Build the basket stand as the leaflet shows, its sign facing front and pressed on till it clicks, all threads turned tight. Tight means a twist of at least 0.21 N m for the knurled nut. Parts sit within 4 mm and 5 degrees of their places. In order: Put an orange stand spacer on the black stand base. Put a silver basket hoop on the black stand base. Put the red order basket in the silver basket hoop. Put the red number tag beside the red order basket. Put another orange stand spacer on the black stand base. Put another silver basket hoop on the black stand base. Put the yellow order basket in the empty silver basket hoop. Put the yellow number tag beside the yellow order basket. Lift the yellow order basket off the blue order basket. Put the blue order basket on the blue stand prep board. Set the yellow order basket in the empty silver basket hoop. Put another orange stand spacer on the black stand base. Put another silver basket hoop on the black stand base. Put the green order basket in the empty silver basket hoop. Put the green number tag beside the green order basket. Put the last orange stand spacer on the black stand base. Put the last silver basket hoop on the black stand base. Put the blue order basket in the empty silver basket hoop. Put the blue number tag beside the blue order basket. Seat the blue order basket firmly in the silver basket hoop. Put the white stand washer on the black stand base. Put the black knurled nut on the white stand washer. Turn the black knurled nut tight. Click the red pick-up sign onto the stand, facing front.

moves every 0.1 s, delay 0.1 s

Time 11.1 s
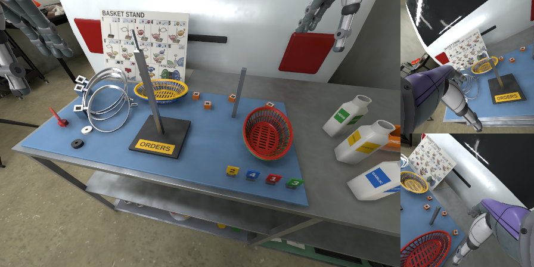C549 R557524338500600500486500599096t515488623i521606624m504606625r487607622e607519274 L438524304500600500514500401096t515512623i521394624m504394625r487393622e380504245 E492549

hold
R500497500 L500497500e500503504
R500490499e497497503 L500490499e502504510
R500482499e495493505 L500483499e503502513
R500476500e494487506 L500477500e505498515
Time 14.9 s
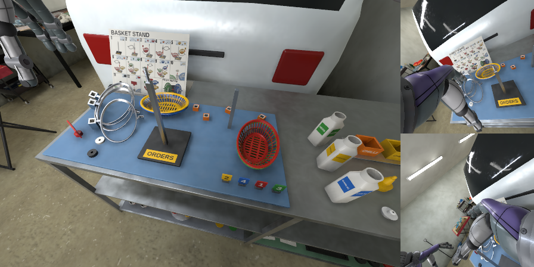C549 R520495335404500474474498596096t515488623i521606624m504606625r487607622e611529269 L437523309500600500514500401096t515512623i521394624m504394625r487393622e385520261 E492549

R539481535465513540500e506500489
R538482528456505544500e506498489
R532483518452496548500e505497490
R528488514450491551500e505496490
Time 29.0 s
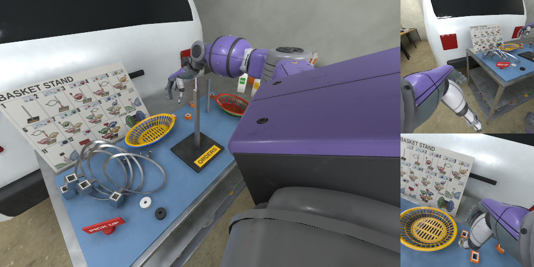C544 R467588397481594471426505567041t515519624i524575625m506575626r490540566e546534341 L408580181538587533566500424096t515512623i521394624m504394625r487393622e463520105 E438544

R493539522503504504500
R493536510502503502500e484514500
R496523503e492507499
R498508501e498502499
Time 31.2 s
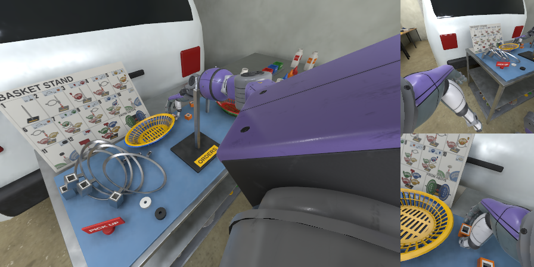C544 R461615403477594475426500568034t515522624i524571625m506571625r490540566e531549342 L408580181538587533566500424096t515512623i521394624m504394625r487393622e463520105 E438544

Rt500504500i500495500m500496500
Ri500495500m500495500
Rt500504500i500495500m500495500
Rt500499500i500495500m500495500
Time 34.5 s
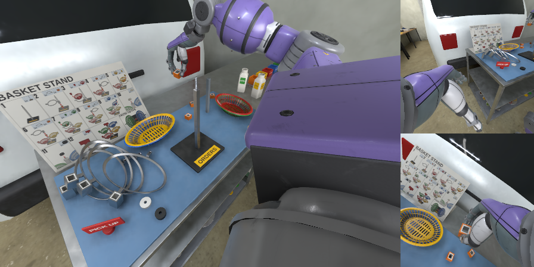C544 R475554393492600499420494560022t515528624i523564625m506564625r489542556e556527338 L408580181538587533566500424096t515512623i521394624m504394625r487393622e463520105 E438544

R515471472497501502500e519495491
R516476467495502503500t500519495i499490497r500501499e522498488
R517481464493502504500
R519483460491502505500
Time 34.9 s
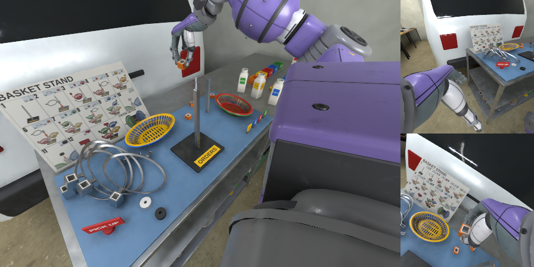C544 R482542380488599495422494562022t515527624i524564625m506564625r489543556e564525333 L408580181538587533566500424096t515512623i521394624m504394625r487393622e463520105 E438544

R519485457490503506500
R519487456490503506500
R518488457490503506500
R516495463490503505500e523505478
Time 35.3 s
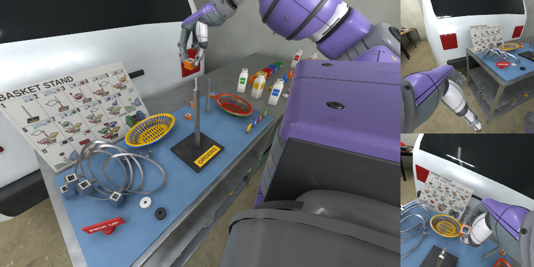C544 R490535361479596484425495566022t514527624i524564625m506564625r489543556e576523324 L408580181538587533566500424096t515512623i521394624m504394625r487393622e463520105 E438544

R512502472492502504500
R505504485t502520494
R501502496498500501500
hold
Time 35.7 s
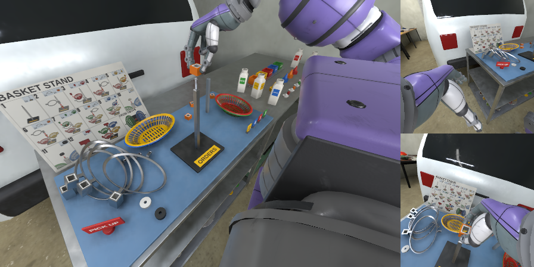C544 R494535350474594476427497569022t514527624i524564625m506564625r489543555e584525316 L408580181538587533566500425096t515512623i521394624m504394625r487393622e463520105 E438544

hold
R499505500500501498500
R498511499
R498517499500501498500
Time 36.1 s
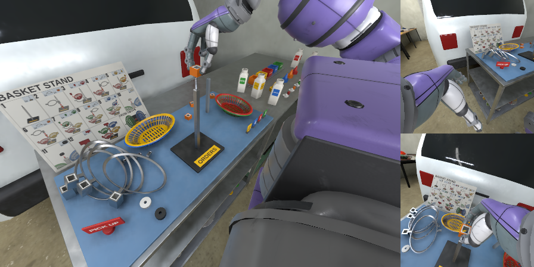C544 R493537350475594476428499570022t514527624i524564625m506564625r489543555e584525316 L408580181538587533566500424096t515512623i521394624m504394625r487393622e463520105 E438544

R500521500
R500521500
R500518500
R500516500t503520494
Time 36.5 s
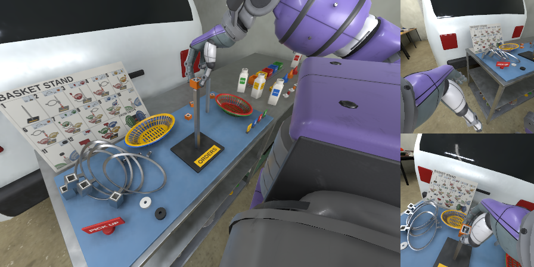C544 R493545350476594476429500570022t514527624i524564625m506564625r489543555e586524314 L408580181538587533566500424096t515512623i521394624m504394625r487393622e463520105 E438544

R500518500
R500525501
R500533501e505504494
R500539500e505504494
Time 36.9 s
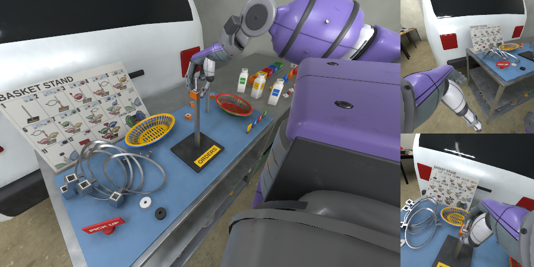C544 R493555350476594476428500570022t515527624i524564625m506564625r489543555e587525312 L408580181538587533566500424096t515512623i521394624m504394625r487393622e463520105 E438544

R500542500e503503496
R500543500e503501497
R500542500e499502501
R500543500e498502503
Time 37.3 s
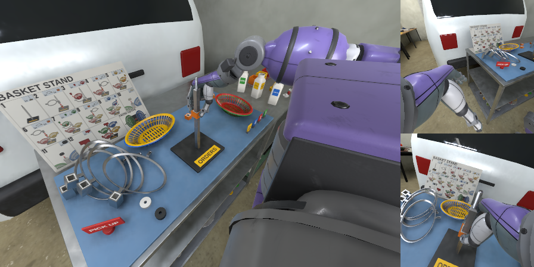C544 R493573350476594476428500570022t515527624i524564625m506564625r489543555e589526310 L408580181538587533566500424096t515512623i521394624m504394625r487393622e463520105 E438544

R500543501e497501505
R501543500e495501507
R500542500e495503508
R500541500e491506511
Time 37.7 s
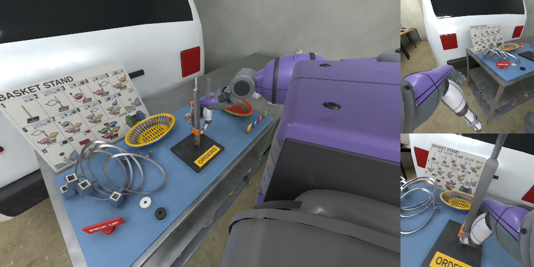C544 R493592350476594476428500570022t515527624i524564625m506564625r489543555e587527312 L408580181538587533566500425096t515512623i521394624m504394625r487393622e463520105 E438544

R500541500
R500535500
R500526500
R501516500
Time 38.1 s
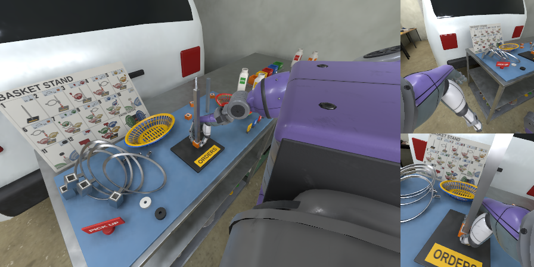C544 R493608350476594476428500570022t515527624i524564625m506564625r489543555e583528318 L408580181538587532566500424096t515512623i521394624m504394625r487393622e463520105 E438544

R501508501
R500503501
R500501500
hold
hold
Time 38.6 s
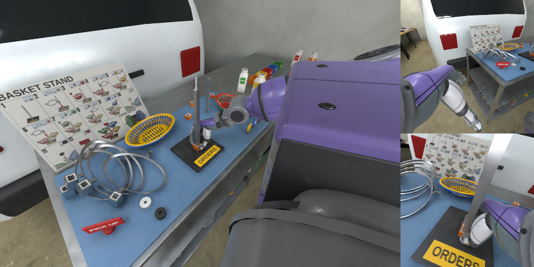C544 R493612350476594476429499570022t515527624i524564625m506564625r489543555e581529319 L408580181538587533566500425096t515512623i521394624m504394625r487393622e463520105 E438544

Rt501510498i499495499m500495499
Rt499500500i500499500m500499500
Rt500499500i500501500m500501500
Rt500499500i500502500m500502500
Rt500498500i500502500m500502500
Rt500498500i500503500m500503500
Rt500495500i500506500m500507500r500498504
Rt500497500m500508500r501497506
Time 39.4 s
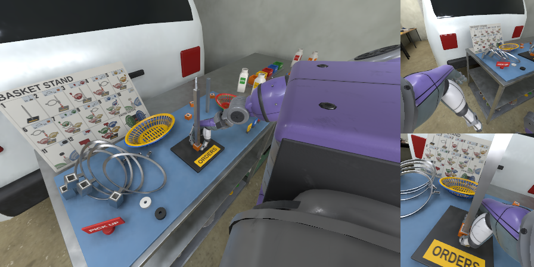C544 R493612350476594476429499570028t515524625i524568626m506567625r489543556e581529319 L408580181538587533566500424096t515512623i521394624m504394625r487393622e463520105 E438544

Rm500508500r501497507
Rr500499506
Rm500501500r500500504
Rm500498500r500500503
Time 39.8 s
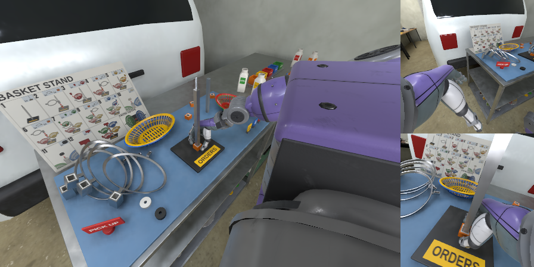C544 R493612350476594476429499570038t515521625i524572626m506575625r490540564e581529319 L408580181538587533566500424096t515512623i521394624m504394625r487393622e463520105 E438544

Rm500497500
Rr500500501
hold
R501497501
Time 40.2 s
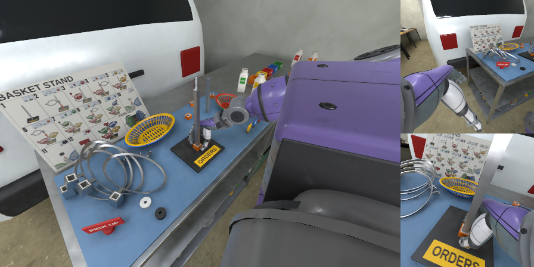C544 R493612350476594476429499570036t515521625i524572626m506573625r490540566e581529319 L408580181538587533566500424096t515512623i521394624m504394625r487393622e463520105 E438544

R503491504
R507485507e506496493
R511480510499499499500e509495490
R515481511497497498500e508497491
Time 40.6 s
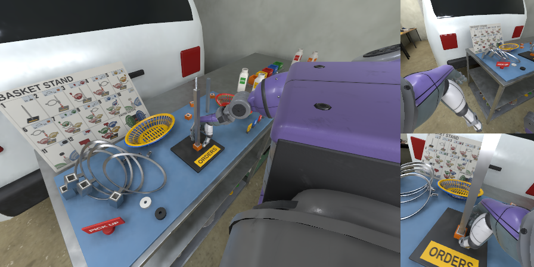C544 R495608352476594476429499570036t515521625i524572626m506573625r490540566e583528318 L408580181538587533566500424096t515512623i521394624m504394625r487393622e463520105 E438544

R518486512494495496500
R519493513491493495500
R521499513489490494500
R522500512488489494500
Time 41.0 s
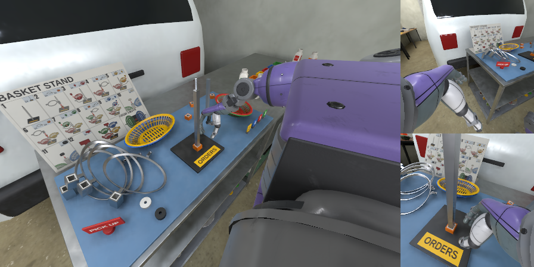C544 R504602357484592464423511563036t515521625i524572626m506572625r490540566e584529316 L408580181538587533566500424096t515512623i521394624m504394625r487393622e463520105 E438544

R523500509488489494500
R520500504490490496500
R518500498491490498500
R516499491492490501500
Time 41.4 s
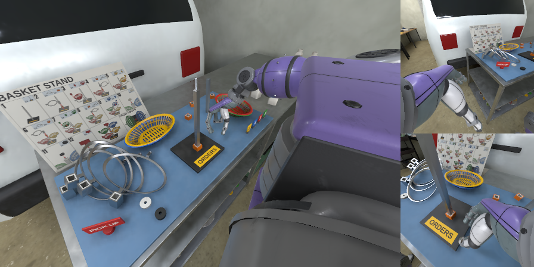C544 R514602360497585448415526546036t515521625i524572626m506572625r490540566e580531321 L408580181538587533566500424096t515512623i521394624m504394625r487393622e463520105 E438544

R514498484493491504500
R512496477495492507500
R509495470496493510500
R507494463496494512500e521508474
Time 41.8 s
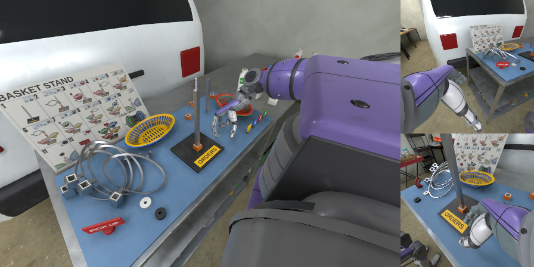C544 R519600351498580440408522532036t515521625i524572626m506572625r490540566e582532319 L408580181538587533566500424096t515512623i521394624m504394625r487393622e463520105 E438544

R506493457497494515500
R504492455498494517500
R503492454498495517500
R503492453498495517500
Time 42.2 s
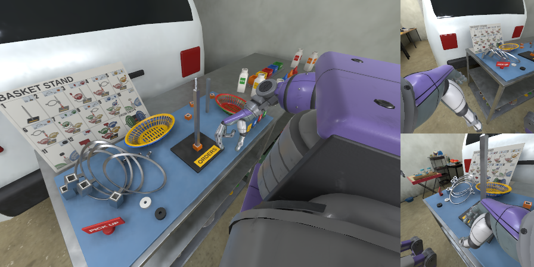C544 R521597332486576437403501523036t515521625i524572626m506572625r490540566e591535306 L408580181538587533566500424096t515512623i521394624m504394625r487393622e463520105 E438544

R504493454498494517500
R503494459498495516500
R502495469498496512500
R501497482498498507500
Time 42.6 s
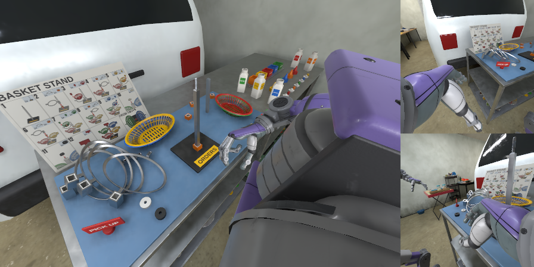C544 R522594313473570434404478516036t515521625i524572626m506572625r490540566e598541290 L408580181538587533566500424096t515512623i521394624m504394625r487393622e463520106 E438544

R501499493
hold
R500500500
hold
R500498500 L500498500
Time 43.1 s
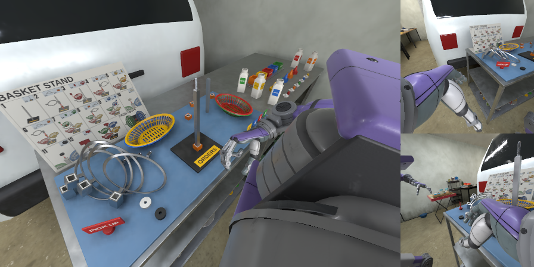C544 R522593310471568433405474515036t515521625i524572626m506572625r490540566e598542286 L408580181538587533566500424096t515512623i521394624m504394625r487393622e463520105 E438544

R500492501e501490503 L500492500e500489500
R500484501501500501500e502480504 L500483500501500501500e499478500
R499478500e503474504 L500477500e499472500
R499474500e503473504 L499472500e500472499
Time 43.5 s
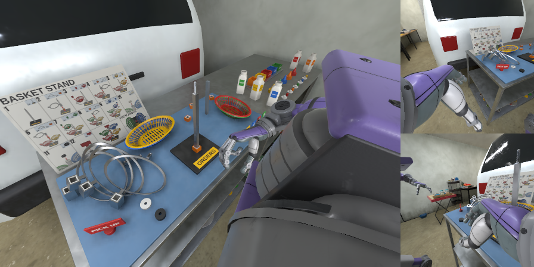C544 R521592311470568434405473515036t515521625i524572626m506572625r490540566e598542287 L407579181537587533566501424096t515512623i521394624m504394625r487393622e462520106 E438544

R500474500e503474503 L499473500e500474499
R500480500e503479503 L500479500e499478499
R500482500e503482503 L501482501500500500500e499480498
R500479500e504480503 L500480501e499478498
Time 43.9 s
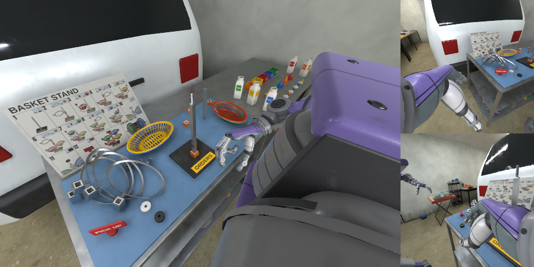C544 R518592312470568434405473515036t515521625i524572626m506572625r490540566e596541290 L404578183537587533566501425096t515512623i521394624m504394625r487393622e459519107 E438544

R500480500e504478504 L500481500e498477498
R500483500e504479506 L500484499e497478498
R501488499e504481507 L500489500e495481499
R501496499500499499500e502488506 L501498500499500499500e496488500
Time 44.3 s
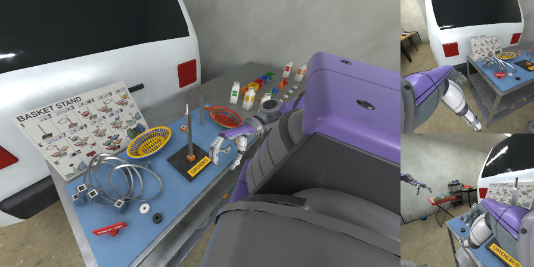C544 R513594315470568433405473515036t515521625i524572626m506572625r490540566e594543294 L399581186537587534566502425096t515512623i521394624m504394625r487393622e453520109 E438544

hold
L500501500
hold
hold
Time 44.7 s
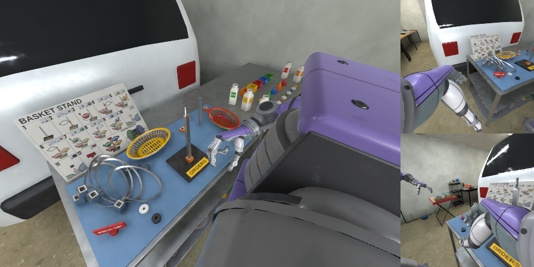C544 R512596315471569433405474514036t515521625i524572626m506572625r490540566e593541296 L398583186538587533566500425096t515512623i521394624m504394625r487393622e451519110 E438544

L500499500 B500500501
B495497509
B487490525
B478483542
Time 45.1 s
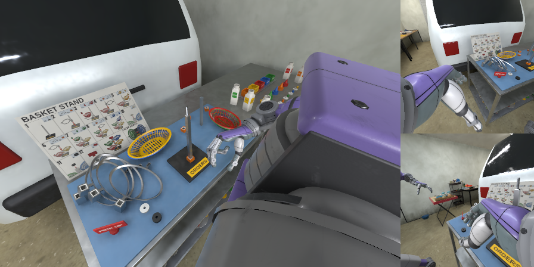C544 R513596315471569433404474514036t515521625i524572626m506572625r490540566e594541296 L399584186538587533566500425096t515512623i521394624m504394625r487393622e450519110 E438544

B471478554
B469475559
B471476557
B475480548
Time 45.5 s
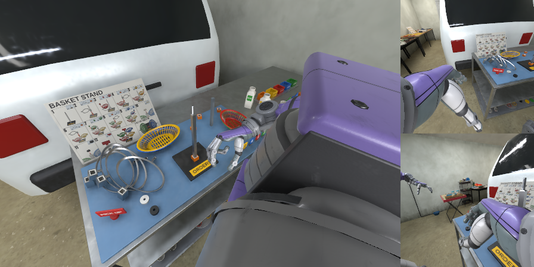C544 R512596315471569433405474514036t515521625i524572626m506572625r490540566e592541297 L398583186537587533566500425096t515512623i521394624m504394625r487393622e451519110 E438544

B483487532
B493495514
hold
hold
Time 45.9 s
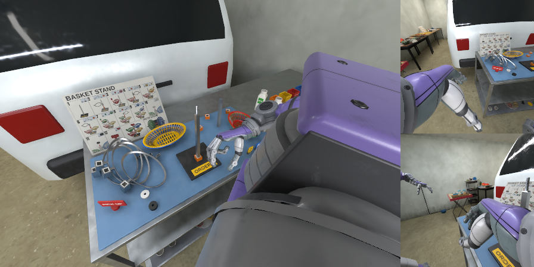C544 R512596315471568433405473514036t515521625i524572626m506572625r490540566e592541297 L398583186537587533566501425096t515512623i521394624m504394625r487393622e450519109 E438544

R499500500
hold
hold
hold
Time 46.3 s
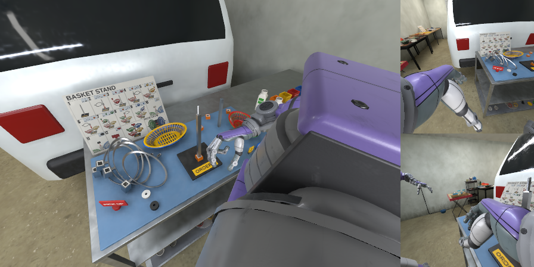C544 R512596315471568433405474514036t515521625i524572626m506572625r490540566e593541296 L398583186537587533566500425096t515512623i521394624m504394625r487393622e451519110 E438544

hold
R495499500502497501500t500495500i500505500m500505500
R489497500505493502500t500494500i500506500m500506500
R482496500508490502500
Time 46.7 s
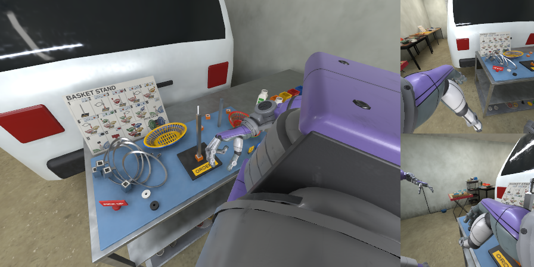C544 R511596315473570434404472511040t515519625i524575626m506575625r490540566e593542297 L398583186537587533566500425096t515512623i521394624m504394625r487393622e451519110 E438544

R477495500511487503500
R476494499512486504500
R476494499511486504500
R477494499511486504500
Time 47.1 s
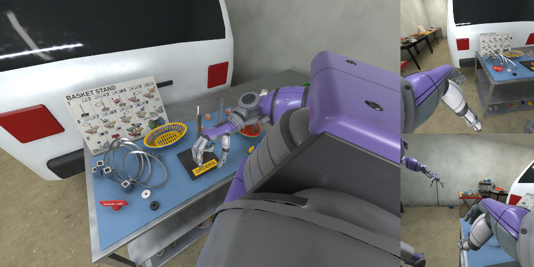C544 R503594315480578440406468490048t515516625i524578626m506578625r490540566e588542306 L398583186537587533566500425096t515512623i521394624m504394625r487393622e451519110 E438544

R476494499512486504500
R476494499511486504500
R476495499511486504500
R476494499512485504500
